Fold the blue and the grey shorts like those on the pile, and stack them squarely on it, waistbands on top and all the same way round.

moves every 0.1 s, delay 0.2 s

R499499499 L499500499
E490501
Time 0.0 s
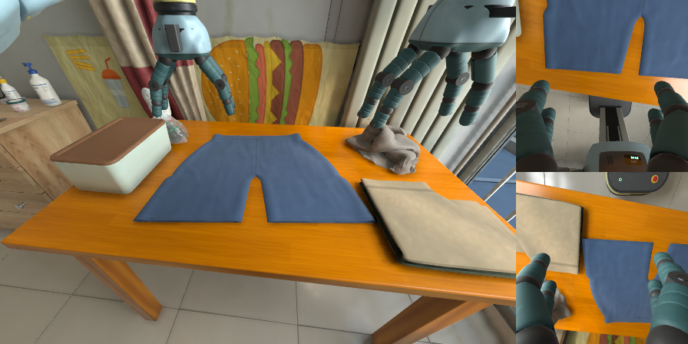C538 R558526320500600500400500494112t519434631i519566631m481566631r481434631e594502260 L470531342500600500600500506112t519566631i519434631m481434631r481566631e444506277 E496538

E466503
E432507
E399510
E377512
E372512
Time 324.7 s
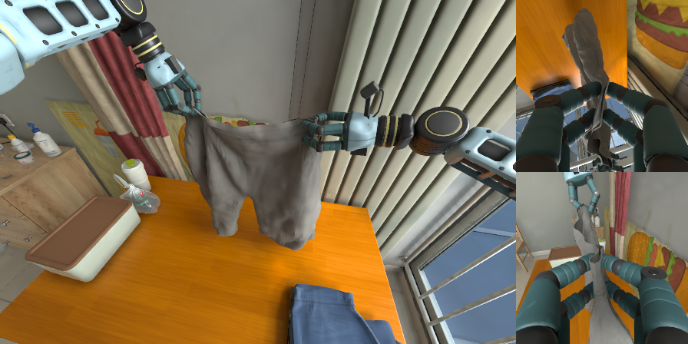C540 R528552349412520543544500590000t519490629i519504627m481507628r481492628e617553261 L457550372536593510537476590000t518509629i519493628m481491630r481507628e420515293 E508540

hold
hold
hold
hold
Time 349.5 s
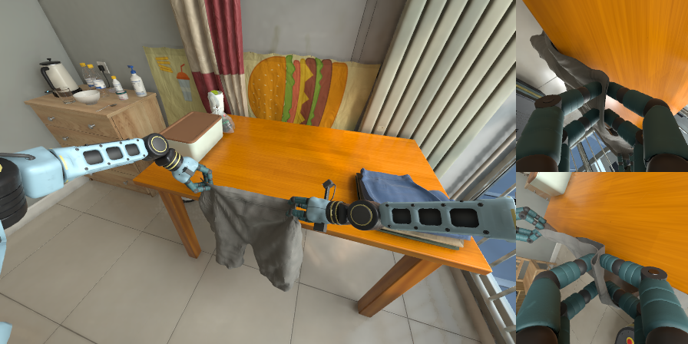C540 R527620347437556553573566518000t519490629i519504627m481508629r481492628e605544271 L454620377550584521554450568000t518509629i519493628m481491630r481507629e399549293 E508540

B553488500
B549489500
B544490500
B538491501
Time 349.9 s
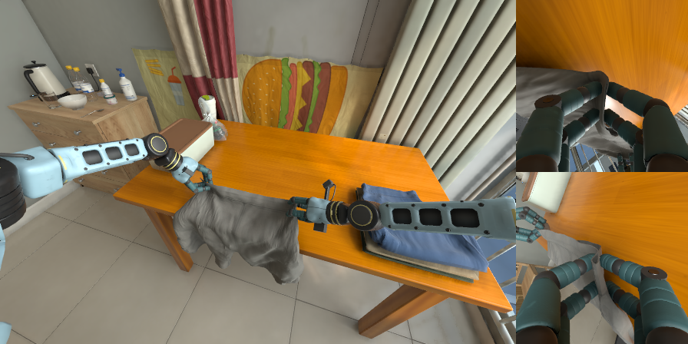C540 R527620347436556553573566518000t519490629i519504627m481508629r481492628e605543271 L454620376550584521554450568000t518509629i519493628m481491630r481507629e399549293 E508540

B530493501
B521495500
B513497500
hold
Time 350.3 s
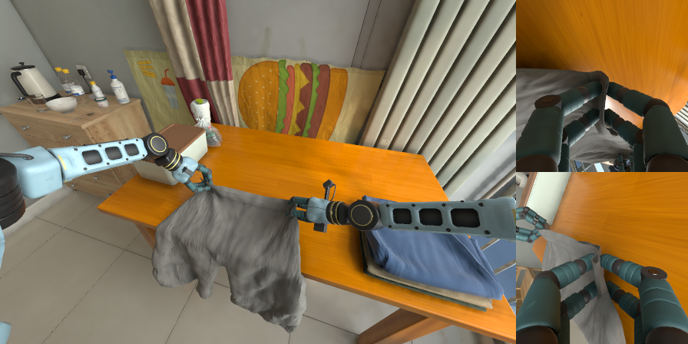C540 R527620347436556553573566518000t519490629i519504627m481508629r481492628e605543272 L454620376550584521554450568000t518509629i519493628m481491630r481507629e399549294 E508540

hold
hold
hold
hold
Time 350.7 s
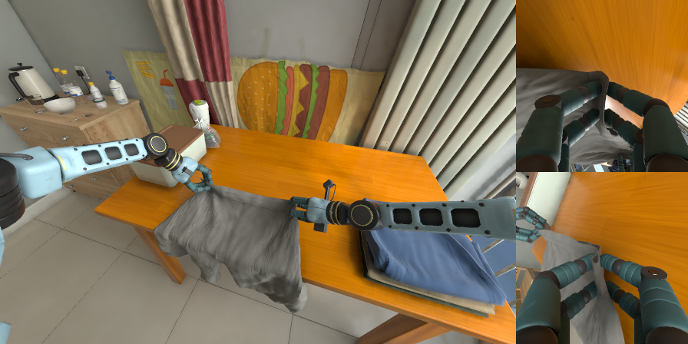C540 R527619347437556553573566518000t519490629i519504627m481508629r481492628e606543274 L454619376551584522554450567000t518509629i519493628m481491630r481507629e400549296 E508540

hold
hold
hold
hold
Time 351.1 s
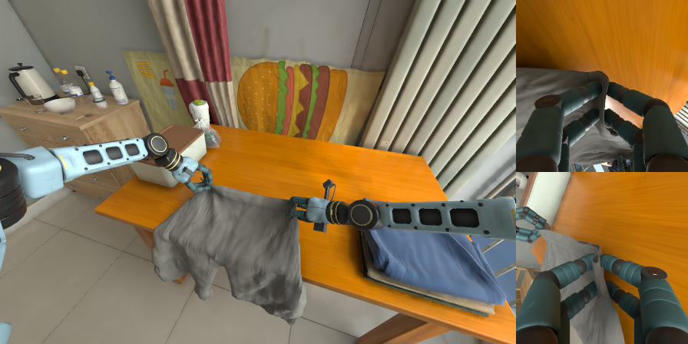C540 R527619347437556553573566518000t519490629i519504627m481508629r481492628e606544274 L454620376551584521554450568000t518509629i519493628m481491630r481507629e400549296 E508540

hold
hold
hold
hold
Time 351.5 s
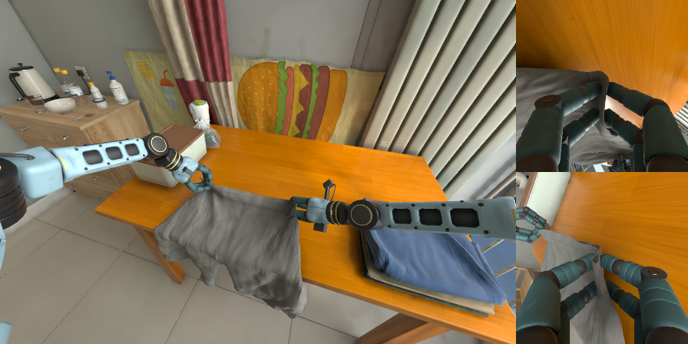C540 R527619347437556553573566518000t519490629i519504627m481508629r481492628e606544274 L454620377551584521554450568000t518509629i519493628m481491630r481507629e400549296 E508540

hold
hold
hold
hold
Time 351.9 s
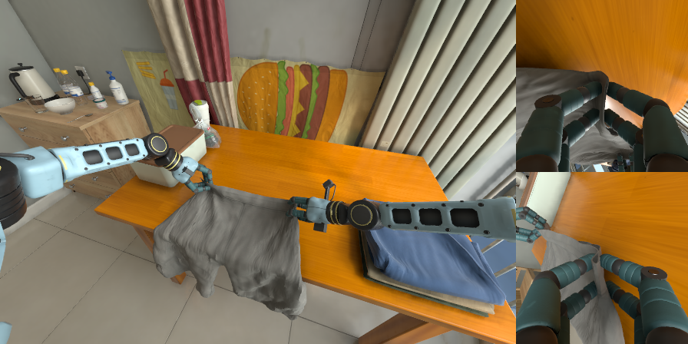C540 R527619347437556553573566518000t519490629i519504627m481508629r481492628e606544274 L454620377551584521554450568000t518509629i519493628m481491630r481507629e400549296 E508540

hold
hold
hold
hold
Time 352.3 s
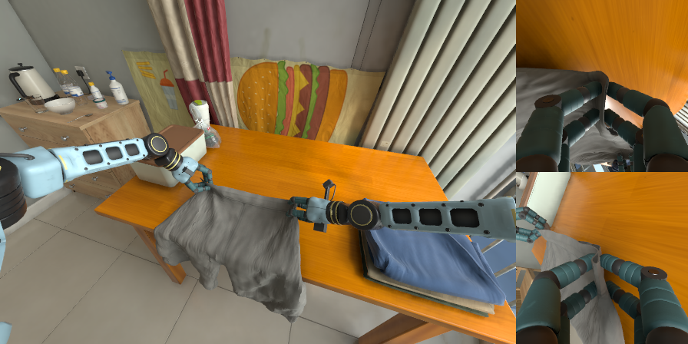C540 R527619347437556553573566518000t519490629i519504627m481508629r481492628e606544274 L454620377551584521554450568000t518509629i519493628m481491630r481507629e400549296 E508540

hold
hold
hold
hold
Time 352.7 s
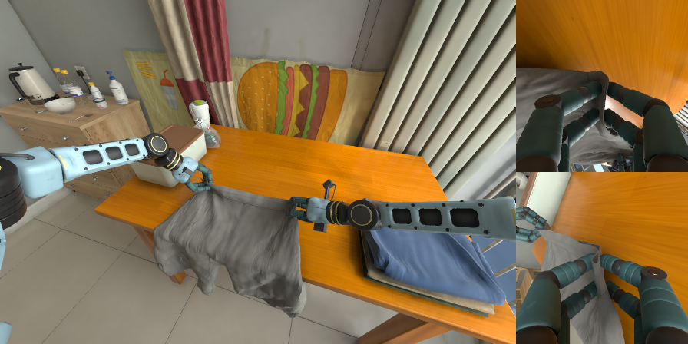C540 R527619347437556553573566518000t519490629i519504627m481508629r481492628e606544274 L454620377551584521554450568000t518509629i519493628m481491630r481507629e400549296 E508540

hold
hold
hold
hold
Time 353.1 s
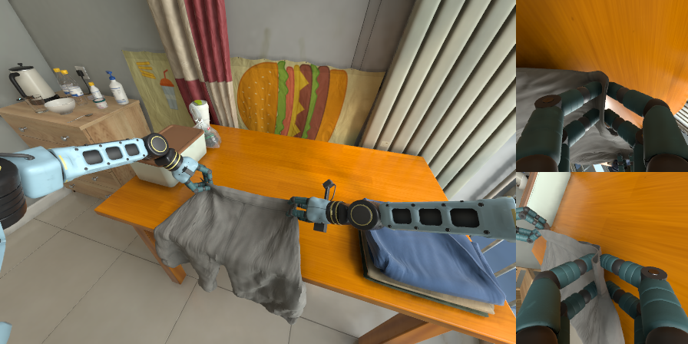C540 R527619347437556553573566518000t519490629i519504627m481508629r481492628e606544274 L454620377551584521554450568000t518509629i519493628m481491630r481507629e400549296 E508540

hold
hold
hold
hold
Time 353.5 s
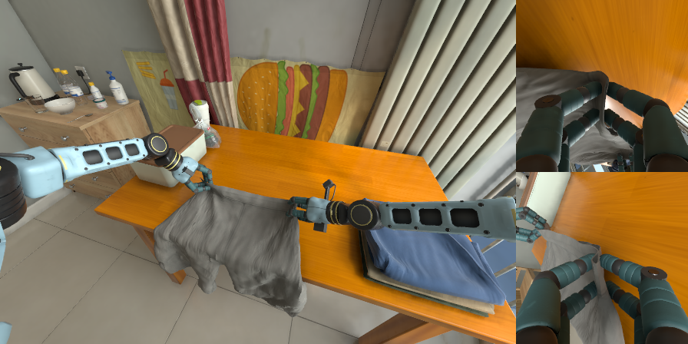C540 R527619347437556553573566518000t519490629i519504627m481508629r481492628e606544274 L454620377551584521554450568000t518509629i519493628m481491630r481507629e400549296 E508540

hold
hold
hold
B505499500
